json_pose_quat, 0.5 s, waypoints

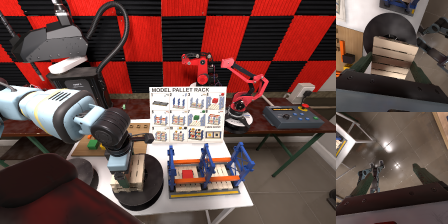R 338 -409 313, 0 -1 -100, 0 -100 1, 110. L 318 262 155, 0 0 -100, -87 -50 0, 99. Base. Head 27 40. Camera 177 39 598, 68 35 -64, 45 -89 0
{"right": {"position": [0.338, -0.409, 0.313], "rotation": [0.003, 1.000, 0.000, 0.000], "gripper": 0.110}, "left": {"position": [0.318, 0.262, 0.155], "rotation": [0.000, 0.865, -0.501, 0.003], "gripper": 0.099}, "base": [0.000, 0.000, 0.000], "head": [0.470, 0.699]}

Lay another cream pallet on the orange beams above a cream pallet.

{"right": {"position": [0.337, -0.408, 0.313], "rotation": [0.000, 1.000, 0.000, 0.000]}, "left": {"position": [0.319, 0.172, 0.225], "rotation": [0.000, 0.865, -0.502, 0.002], "gripper": 0.089}, "base": [-0.001, -0.001, 0.000]}
